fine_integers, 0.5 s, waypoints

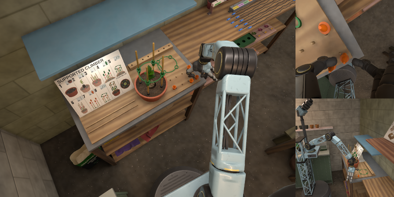R 724 -417 887, 1 1 -100, -48 -87 -1, 40, tips 0 -33 157, 30 125 156, 0 30 160, -30 124 157. Base. Camera 209 182 2051, 40 -16 -90, -44 -90 -3
72429,-41680,88654,-30310,7831,-95,3984,0,-3279,15739,3034,12499,15628,0,3036,16013,-3034,12450,15714,0,0,0

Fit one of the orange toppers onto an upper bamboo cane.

72467,-41642,88060,-30314,7836,-118,3903,0,-3181,15791,3034,12490,15639,0,3019,15952,-3034,12482,15675,-18,0,-2
